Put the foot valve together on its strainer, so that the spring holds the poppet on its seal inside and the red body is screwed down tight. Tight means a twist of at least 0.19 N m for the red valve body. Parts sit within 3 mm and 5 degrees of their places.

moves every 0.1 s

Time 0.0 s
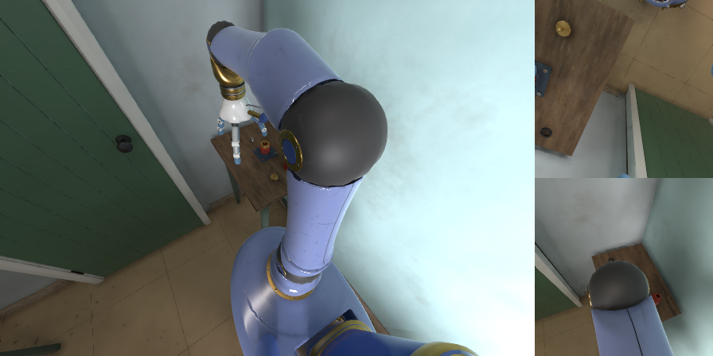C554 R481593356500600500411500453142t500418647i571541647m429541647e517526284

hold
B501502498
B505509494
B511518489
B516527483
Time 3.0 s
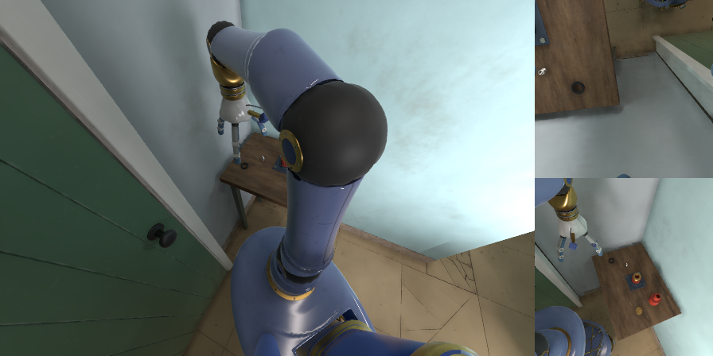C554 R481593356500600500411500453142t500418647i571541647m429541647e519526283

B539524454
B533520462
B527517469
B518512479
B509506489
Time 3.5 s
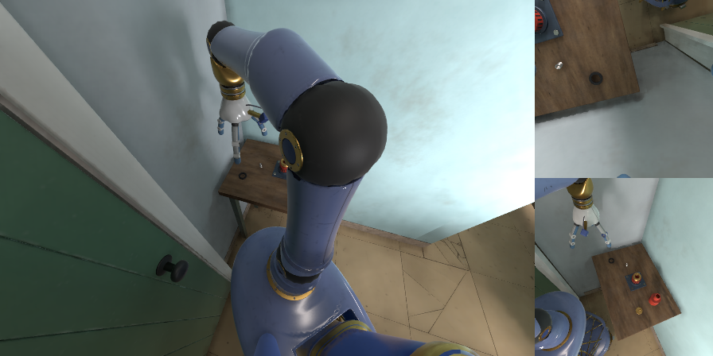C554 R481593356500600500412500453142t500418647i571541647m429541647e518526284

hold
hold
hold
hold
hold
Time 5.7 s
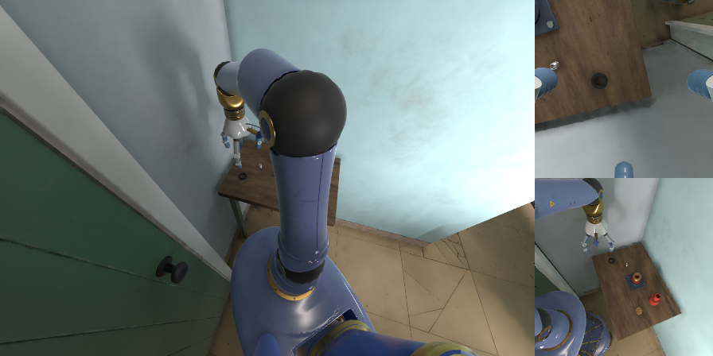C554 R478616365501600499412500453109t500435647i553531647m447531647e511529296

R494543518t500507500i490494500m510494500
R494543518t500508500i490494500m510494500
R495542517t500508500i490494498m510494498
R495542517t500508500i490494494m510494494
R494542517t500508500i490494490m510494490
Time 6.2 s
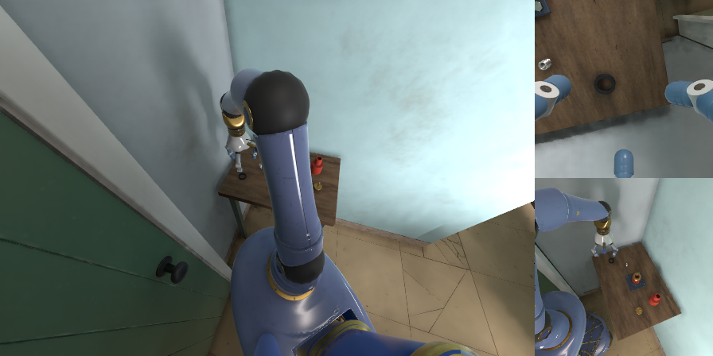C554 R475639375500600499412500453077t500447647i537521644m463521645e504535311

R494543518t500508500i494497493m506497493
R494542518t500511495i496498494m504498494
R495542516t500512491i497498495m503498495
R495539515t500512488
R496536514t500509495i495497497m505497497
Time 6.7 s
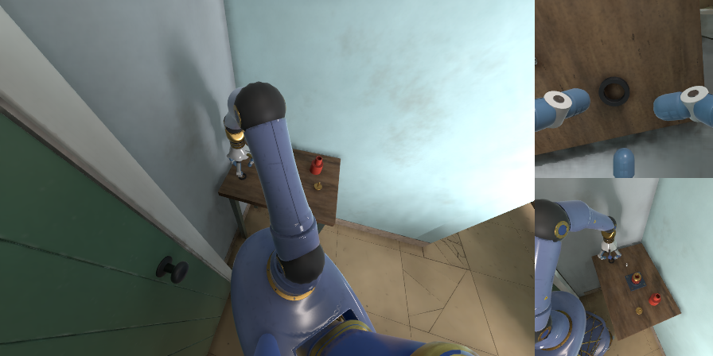C554 R472661383500600499412500453052t500464638i529516634m471516634e498547327

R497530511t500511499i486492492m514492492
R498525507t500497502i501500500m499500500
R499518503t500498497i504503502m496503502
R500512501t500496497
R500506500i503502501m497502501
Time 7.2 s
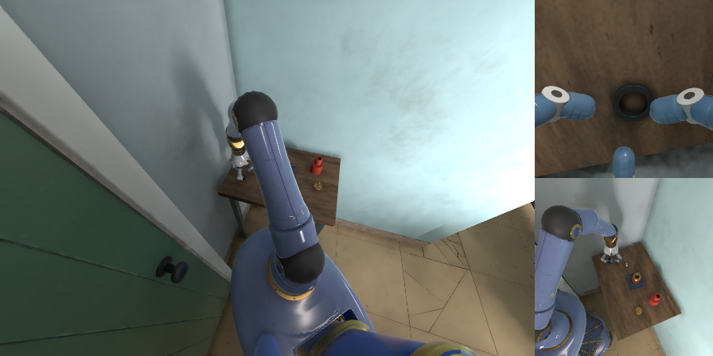C554 R471673387500600500412500453047t500468635i527516633m473516633e495555334

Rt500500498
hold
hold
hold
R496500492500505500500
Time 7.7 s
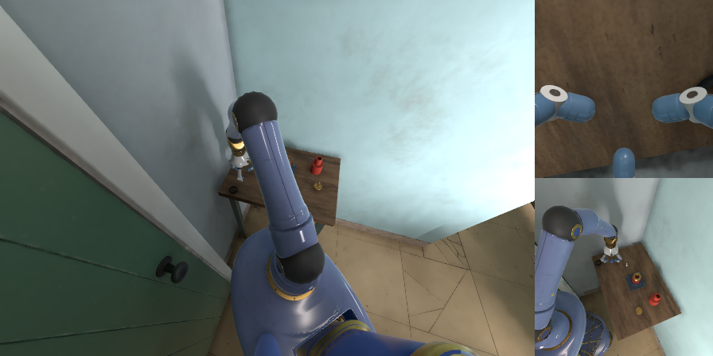C554 R471674387500600500412500453048t500468633i528516633m472516633e495555334

R491500483500510500500
R487501475500514500500
R484501469500517500500
R483501468499518500500
R484501470499517500500
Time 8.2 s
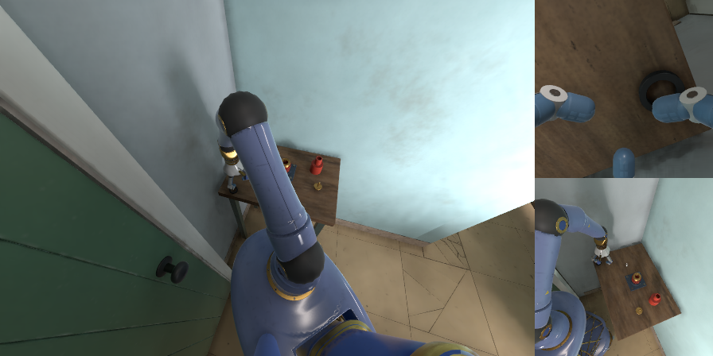C554 R464674374500600500402500478048t500468633i528516633m472516633e489551326

R489501478500513500500
R493501485500508500500e490497490
R496500493
R499500498499501500500
hold
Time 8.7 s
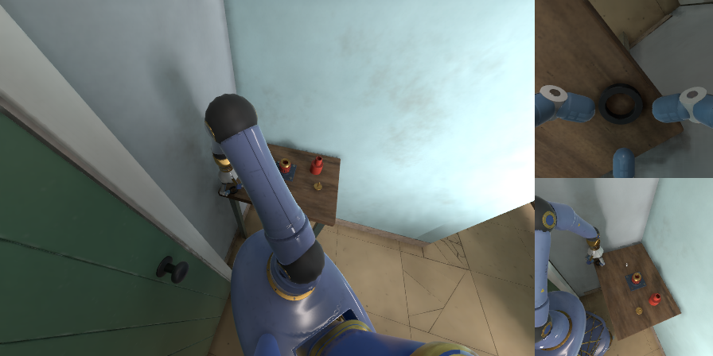C554 R461675366500600500400500492048t500468633i528516633m472516633e485549322

hold
R500506501
R500512503
R500515502
R500514501
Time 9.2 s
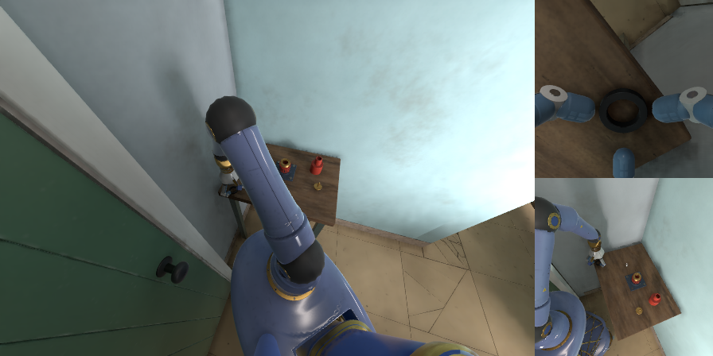C554 R461678367500600500400500492048t500468633i528516633m472516633e484552324

R500510500
R500507500
hold
hold
hold
Rt500505500i496498500m504498500
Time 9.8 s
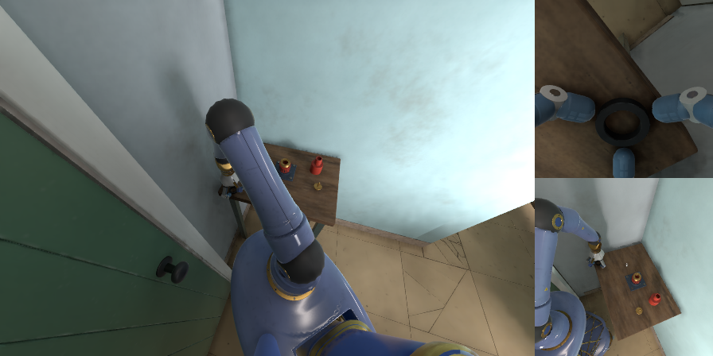C554 R461683367500600500400500492048t500468633i528516633m472516633e483554326

hold
R500500500500499500500i496498500m504498500
Rt500503500i495497500m505497500
Rt500506500i495497500m505497500
R500500500500499500500t500501499i499499499m501499499
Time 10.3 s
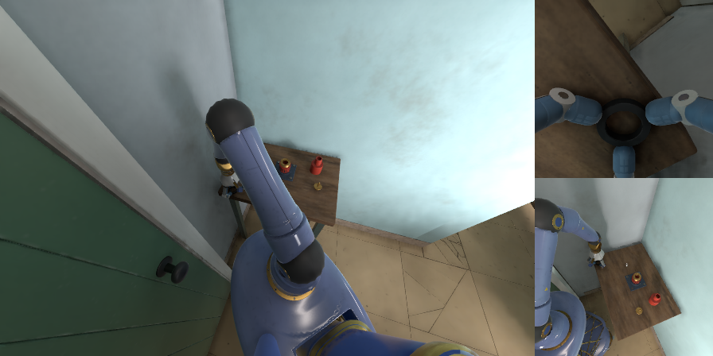C554 R461682367500600500400500491037t500473633i523513634m477514634e483554326

Rt500503498i497498497m503498497
Rt500503497i495497496m505497496
R500499500t500504498
R501498500i496497498
R501495500
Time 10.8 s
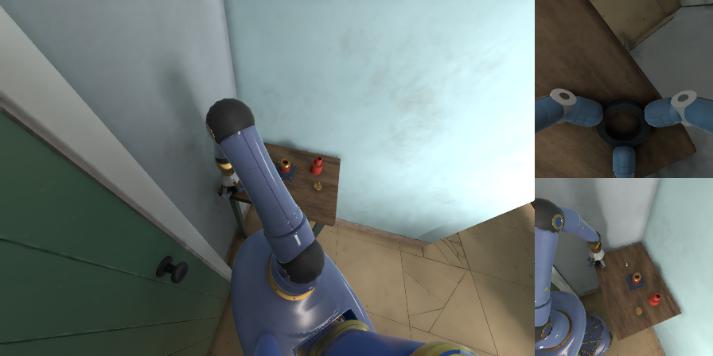C554 R461682367500600500401500490036t500474632i522513632m477513632e483554326

R500491500m504497498
R501484501
R505479502
R518479508
R532480515
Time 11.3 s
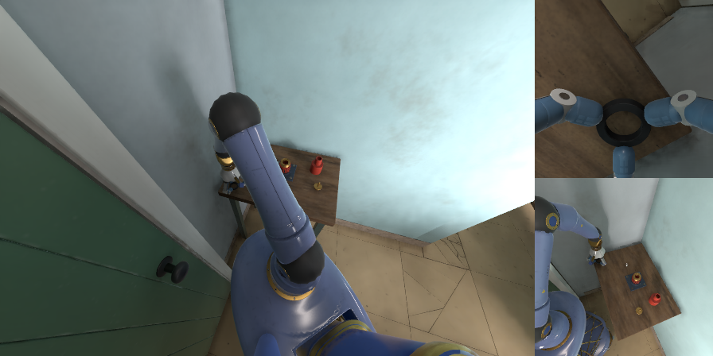C554 R465674369500600500401500490036t500474632i522513632m477513632e488549323

R540483519
R543485520
R543487520
R545487521
R545488521501501499500e518498504
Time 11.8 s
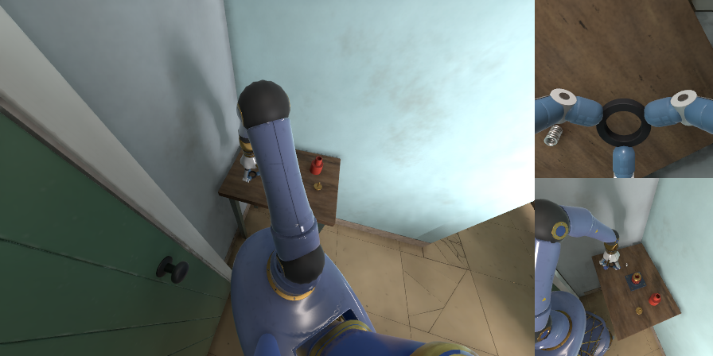C554 R487666379499600500401499490036t500474632i522513632m477513632e501545325

R544488521e517499504
R543488521e519500505
R545488521e520501507
R543489519e518503507
R539491518500501500500e516504508
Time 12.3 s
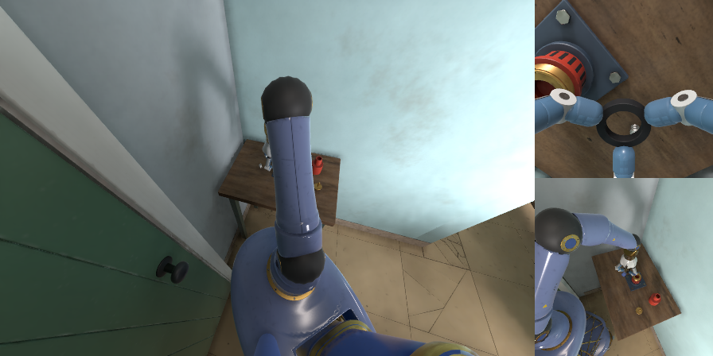C554 R510660390500600500400500491036t500474632i522513632m477513632e511545328

R533493515
R527495512i496499498
R519496509
R512498506
R505499503
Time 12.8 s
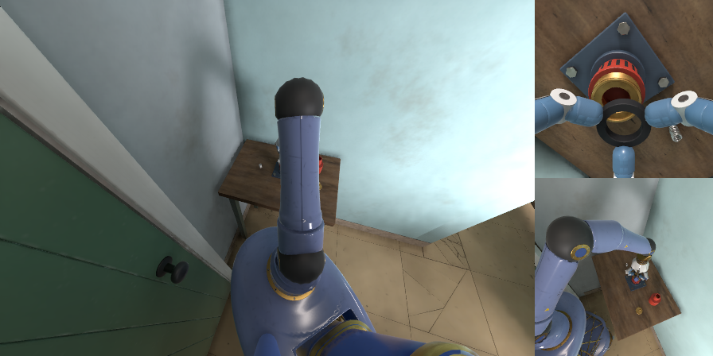C554 R523657396500600500400500491036t500474632i522514632m477513632e517547331

hold
hold
hold
R502504500
R504508501
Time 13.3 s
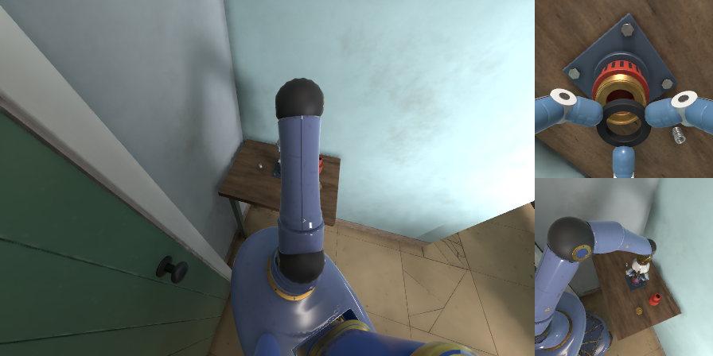C554 R524658397500600500400500492036t500474632i522514632m477513632e517547332

R503511501
R501511501
R500511500
R500509500
R500506500
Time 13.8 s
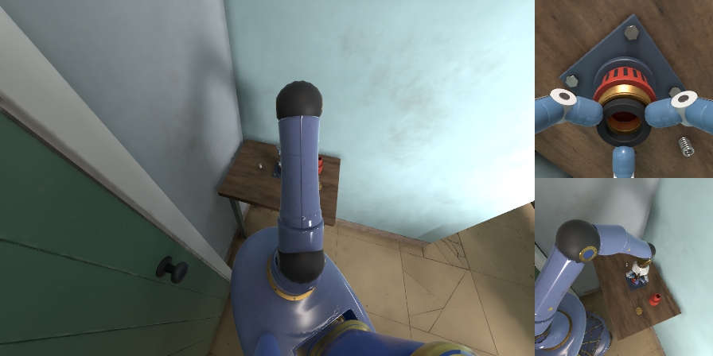C554 R524664397500600500400500492036t500474632i522514632m477513632e518550334

R500504499i497497499m505498498
hold
hold
R500500500
hold
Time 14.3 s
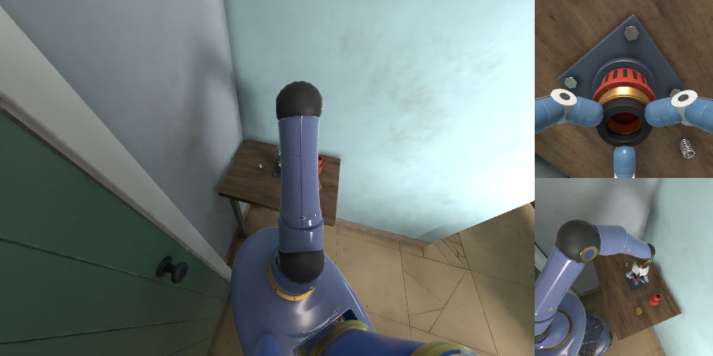C554 R524664397500600500400500492036t500474632i523513632m478514632e518550335

Rt500502499i497498499m503498499
Rt500501500i499499500m501499500
Rt500499500i501500500m499500500
R500500500500499500500t500498500i501501500m499501500
Rt500498500i502501500m499501500
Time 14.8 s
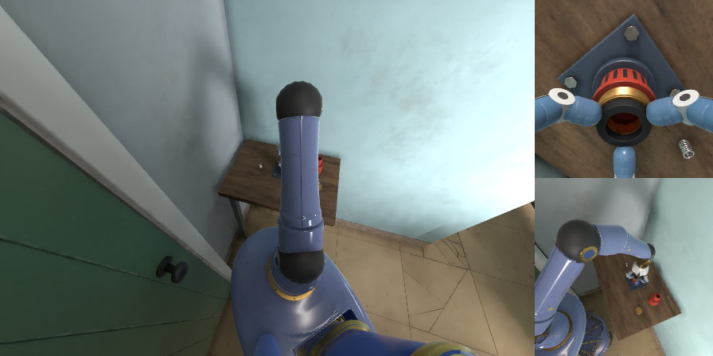C554 R524664397500600500400500491039t500473632i524514633m476515633e518550335

Rt500497500i502501500m498501500
Rt500497500i503501500m497502500
R500497500500499500500m497502499
R501493499
R505487496500500500500i501501500m499500500
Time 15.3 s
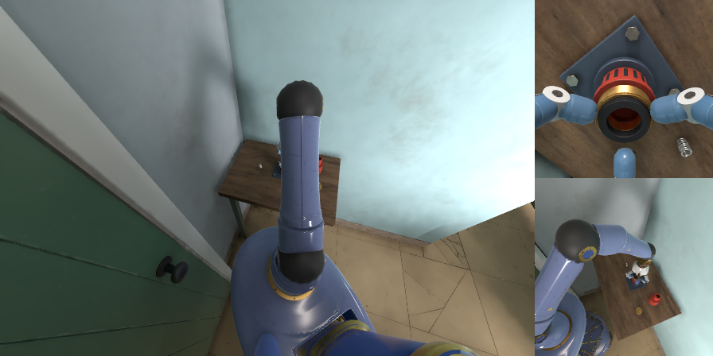C554 R525662396500600500401500490046t500469632i527515633m473516632e518549334

R512483492
R526488483t500499501
R539495474
R545503469500501500500
R545508469
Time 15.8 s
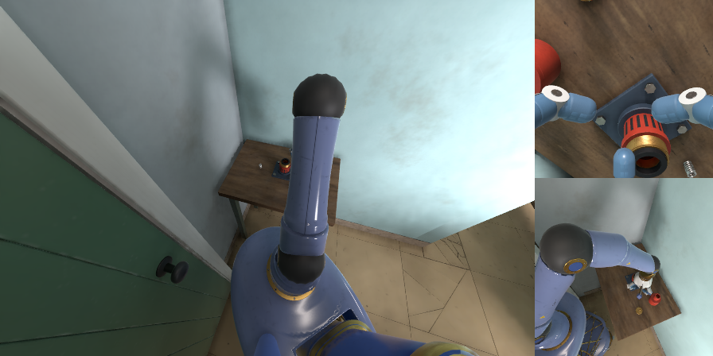C554 R542660385500600501400500491047t500469633i527516633m473516633e525543327

R544511470
R541512472
R536511475
R528509480
R520506486
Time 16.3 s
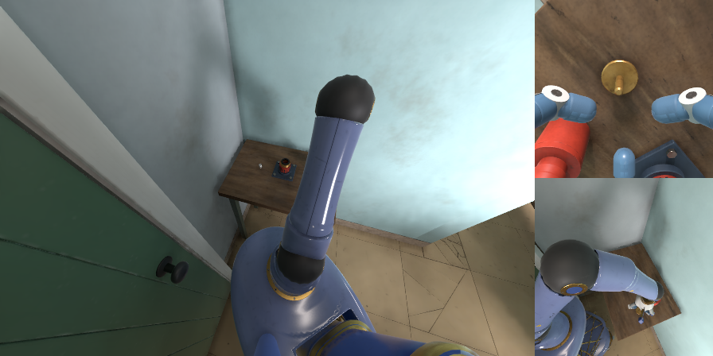C554 R560665372499600501400500491047t500469633i527516633m473516633e536542324

R513504491
R507502495
hold
hold
R500499501500501500500
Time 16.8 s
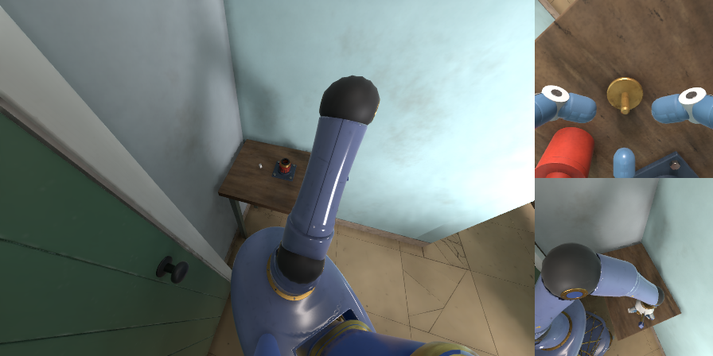C554 R563666370500600500400500491047t500469633i527516633m473516633e537542323

hold
R499501500t500502500i498498500m502498500
R498507500t500507500i493495500m507496500
R498513500t500511500i490494500m510494500e498506509
R499515500t500511500i490494500m510494500e499508510
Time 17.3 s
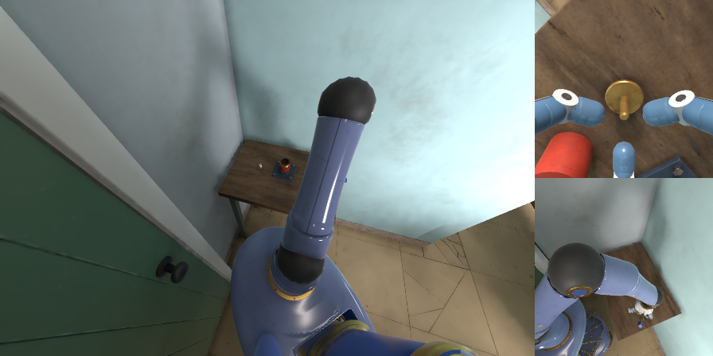C554 R562670370500600500400500492030t500477633i520511633m480512633e537544325

R499515500t500502499i498499499m502499499
R500511500t500502498i496498497m503498497
R500508500t500501500i498499500m502499500
Rt500503501
Rt500499501i500500501m499500501
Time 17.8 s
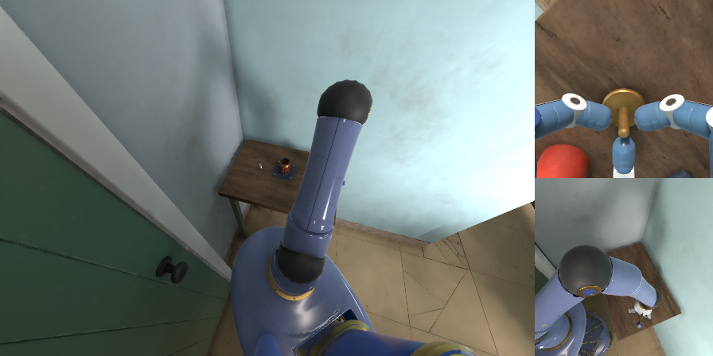C554 R562674370500600500400500492021t500481633i516509632m484509632e538546328

Rt500502499i497498499m503498499
Rt500502500i499500500m501499500
Rt500502499i498499499m502499499
Rt500504501i497498501m503499501
R500500500500499500500t500504501i496498501m504498501
Rt500504501
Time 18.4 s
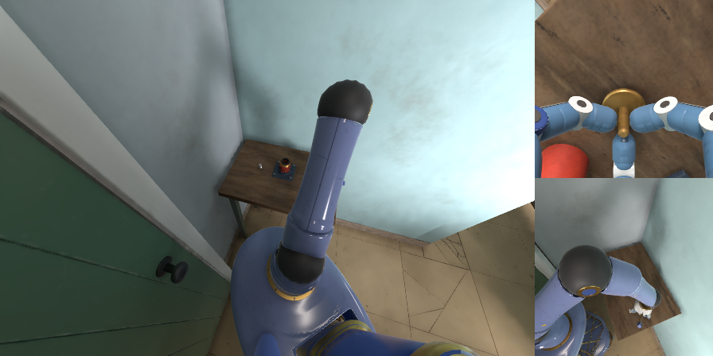C554 R562674370500600500400500491012t500486633i512507633m488507633e538546328

Rt500505500i495497500m504497500
Rt500505500i495497500m505497500
R500500500500499500500t500505500i495497500
Rt500501499i498499498m501499499
R500500500t500502497i496497496m504498496
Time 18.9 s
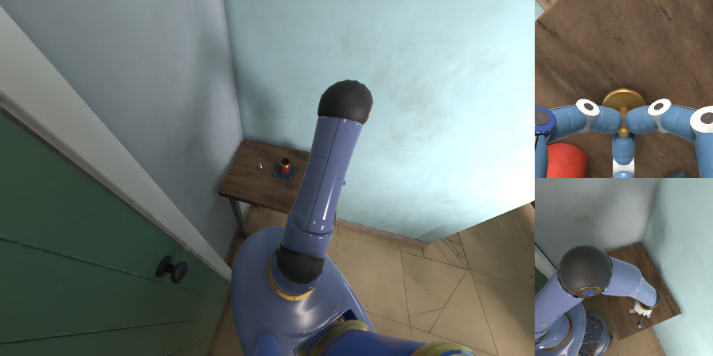C554 R562674370500600500401500490004t500490634i508505634m491505634e538546328

R500499500t500504496i493496494m507496494
R500496500i494497496m506497496
R499487500t500503498i495498497m504498497
R496479503i496498497
R485473510
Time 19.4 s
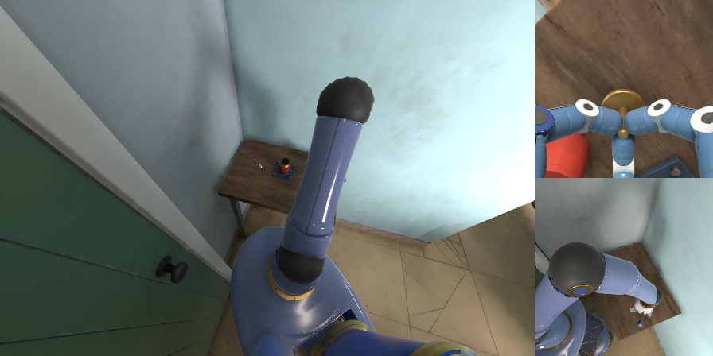C554 R561668371500600500400500490004t500490633i508505633m491505632e537544326

R473472519i495497496m505498497
R465474524t500504497m505497496
R463477525i494496495m506497496
R462478526
R462479527500501500500
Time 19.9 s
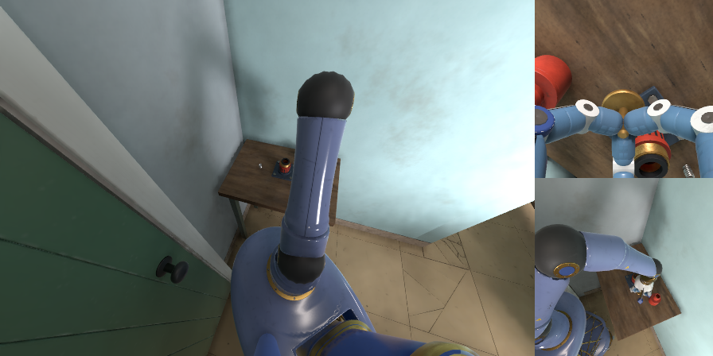C554 R542655384500600500400500490003t500490632i508504632m491505632e526541323

R463483526
R465489524
R469494521
R475498517500500501500
R482499512
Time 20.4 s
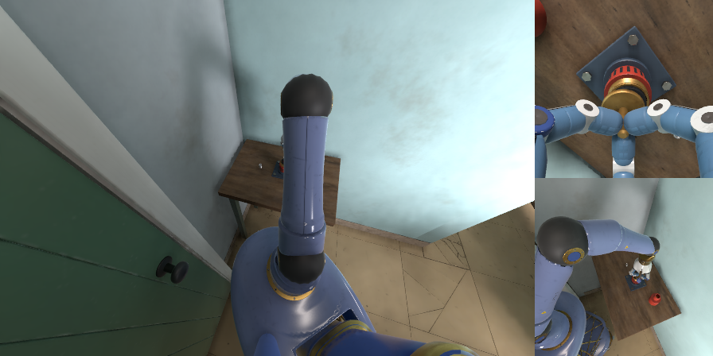C554 R526650395500600500400500491003t500490632i508504632m491505632e519543327

R488500508
R494499504
hold
hold
hold
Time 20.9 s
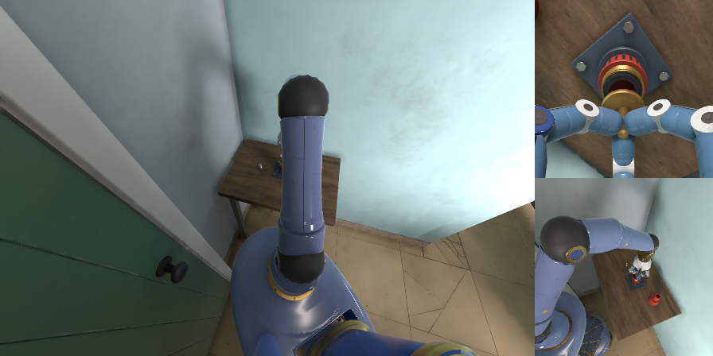C554 R524650397500600500400500491003t500490632i508504632m491505632e518545329

R501504500
R501509500
R500511500
R500511500
R500510500
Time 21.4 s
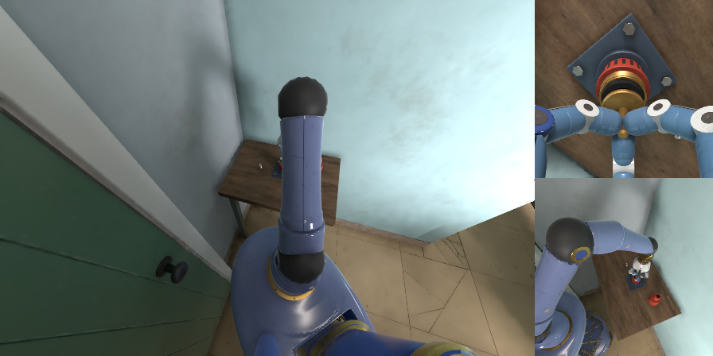C554 R524655397500600500400500491003t500490632i508504632m491505632e518546331

R501509500
R500506500
R500503500
R500501500
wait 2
Rt500502499i497499498m503498498
Rt500500501i499500500m501500500
Rt500499500i501500500m499500500
R500501500t500498500i501501500m499501500
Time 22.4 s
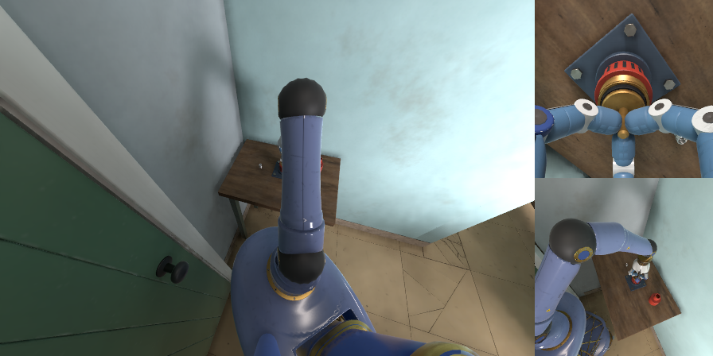C554 R524658397500600500400500491006t500489633i509505633m490505633e518547332

R500501500500499500500t500498499i502501499m498501499
R500500500t500497500i503501500m498502500
R500497500t500492500i508505500m493504500
R500493500t500490500i509506500m491505500
R499484500m493504500
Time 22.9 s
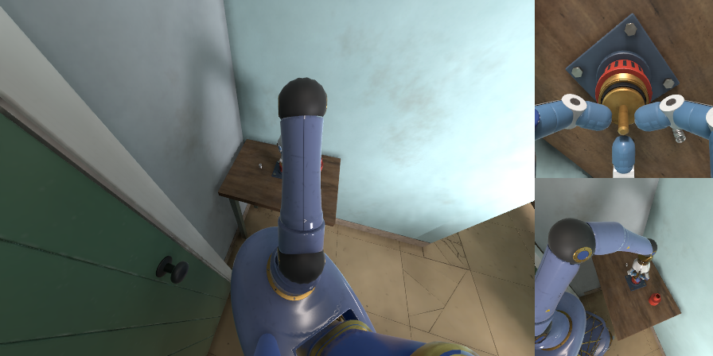C554 R524656397500600500400500490024t500479632i517510632m483510632e518547331

R494478501
R477482504
R459492508
R453508510499501500500
R457522509e476516514
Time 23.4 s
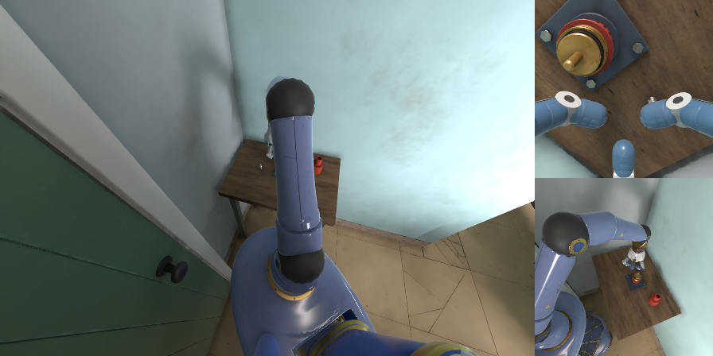C554 R510651400500600500400500491029t500477632i519512632m480511632e513547331

R464533507
R471538505
R477537504
R482529504
R488520502
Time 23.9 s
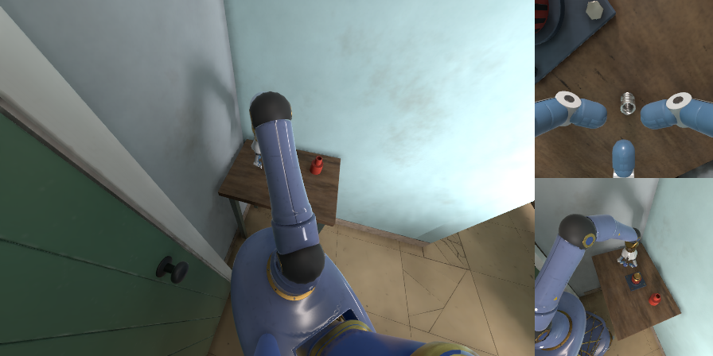C554 R494670403500600499400500491029t500477632i519512632m480511632e503558339

R493513501501501500500
R496506501
hold
R500500500
hold
R500501500
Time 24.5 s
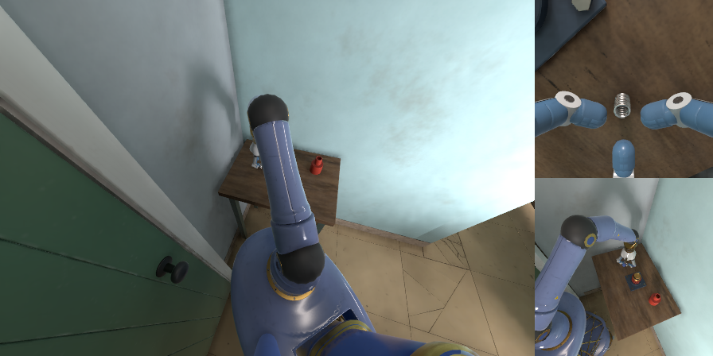C554 R493673403500600500400500492029t500477632i519512632m480511632e502560341

R500506501
R500512501
R500516501
R500516500
R500512500
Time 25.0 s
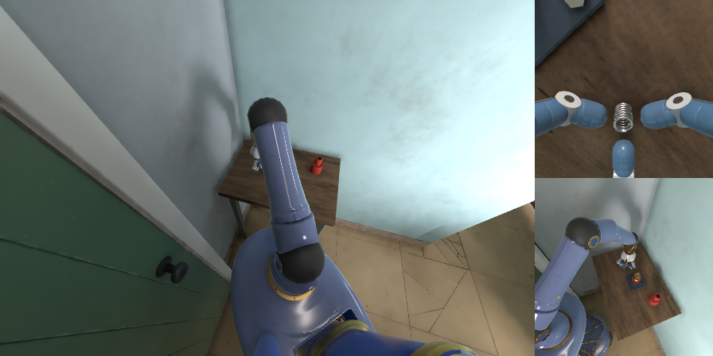C554 R493679404500600500400500492029t500477632i519512632m480511632e502564343

R500507500
R500503500
hold
hold
Rt500503500i498499500m502499500
R500500500500499500500t500505500i496497500m504498500
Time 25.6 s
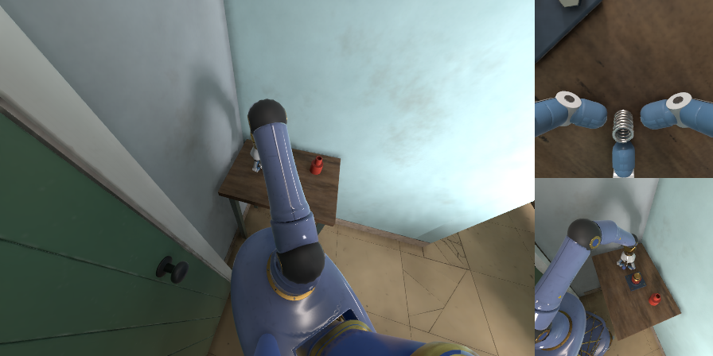C554 R493681404500600500400500492028t500478632i519511632m481511632e501565344

Rt500505500
Rt500504500i496497500m504498500
Rt500503500i496498500m504498500
R500500500500499500500t500503500i496498500m504498500
Rt500503500i496498500m504498500
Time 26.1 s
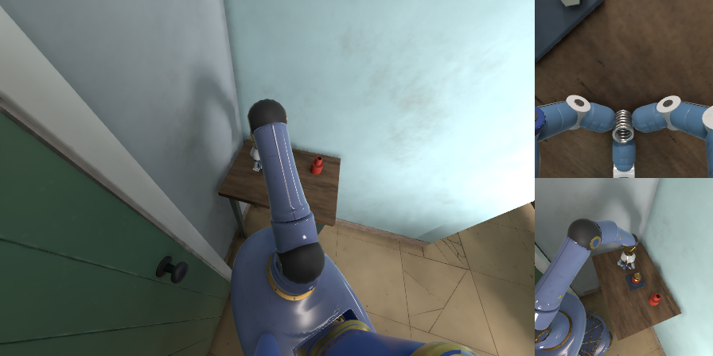C554 R493681404500600500400500490015t500484632i513508632m487508632e502565344

R500499500t500504500i496498500m504498500
R501498500t500499500i499499500m501499500
R501495499t500501498i497498497m503498497
R501487499t500502498i496497496m504497496
R503476499t500504498i495497497m505497497
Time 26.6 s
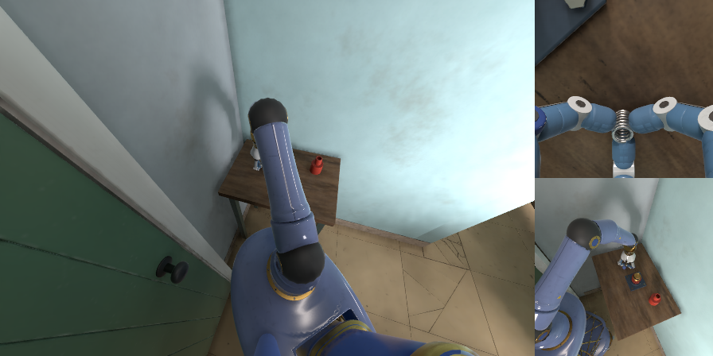C554 R493679403500600500401500490012t500485632i512506632m488507632e502563343

R513465498i496498498m504498498
R523458496
R530455493
R532456492
R535464492499501500500
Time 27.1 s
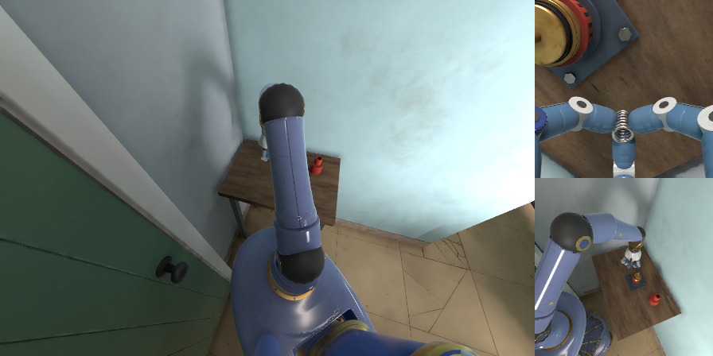C554 R505657401500600501401500490011t500486632i511506632m488507632e510550334

R538472492
R537482492
R532490493
R524496495
R515498497
